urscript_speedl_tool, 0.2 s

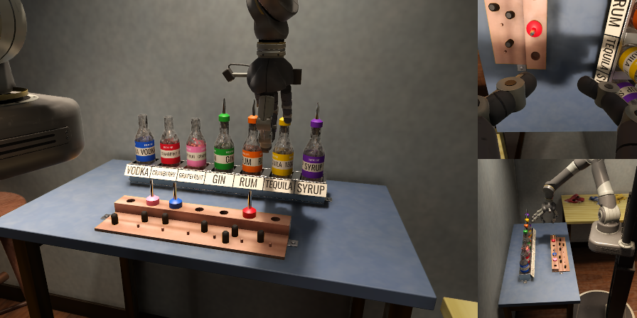R 70 188 732, 2 100 5, 23 -6 97, 46, tips 0 -36 176, 30 125 157, 0 34 178, -30 125 157. Camera 406, 0 31 95, 100 -1 0

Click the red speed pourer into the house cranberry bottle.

speedl(in_tool([0.070, -0.096, 0.220, 0.03, -0.01, 0.00]), a=5)
rq_move(177)
set_thumb([0.000, 0.000, 0.000])
set_index([0.000, 0.000, 0.000])
set_middle([0.000, 0.000, 0.000])
set_ring([0.000, 0.000, 0.000])
